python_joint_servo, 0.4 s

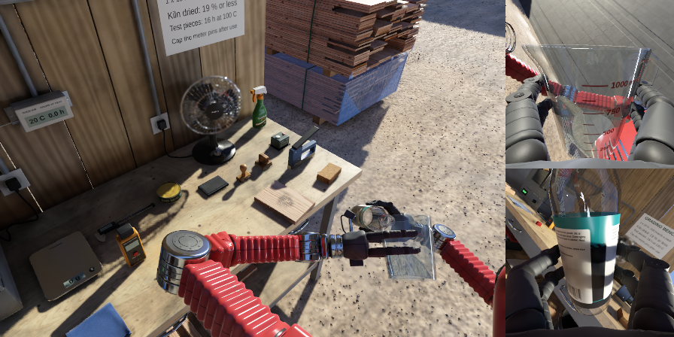R joints 40 16 -36 58 139 -63 -55, 609 0 1044, 16 96 21, 70 -26 67, 65, tips 18 -42 147, 18 39 146, -18 39 146, -18 -42 146. L joints 85 51 -110 117 -145 -40 5, 390 -3 1193, -6 -98 20, -53 20 82, 114, tips 18 63 148, 18 -67 148, -18 -61 147, -18 60 147. Torso joints 534. Camera -101 345 1822, 77 3 -64, 5 -100 0
right.servo_j([0.695, 0.275, -0.634, 1.007, 2.426, -1.094, -0.959])
right.gripper.move(0.065)
right.move_thumb(0.018, -0.042, 0.147)
right.move_index(0.018, 0.039, 0.146)
right.move_middle(-0.018, 0.039, 0.146)
right.move_ring(-0.018, -0.042, 0.146)
left.servo_j([1.488, 0.896, -1.923, 2.040, -2.530, -0.695, 0.082])
left.gripper.move(0.114)
left.move_thumb(0.018, 0.063, 0.148)
left.move_index(0.018, -0.067, 0.148)
left.move_middle(-0.018, -0.061, 0.147)
left.move_ring(-0.018, 0.060, 0.147)
torso.move(0.534)

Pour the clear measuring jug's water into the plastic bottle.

right.servo_j([0.695, 0.276, -0.634, 1.008, 2.426, -1.093, -0.959])
right.gripper.move(0.050)
right.move_thumb(0.018, -0.030, 0.145)
right.move_index(0.018, 0.015, 0.141)
right.move_middle(-0.018, 0.014, 0.141)
right.move_ring(-0.018, -0.015, 0.141)
left.servo_j([1.490, 0.895, -1.925, 2.036, -2.507, -0.698, 0.117])
left.gripper.move(0.099)
left.move_thumb(0.018, 0.045, 0.150)
left.move_index(0.018, -0.048, 0.152)
left.move_middle(-0.018, -0.031, 0.148)
left.move_ring(-0.018, 0.030, 0.148)
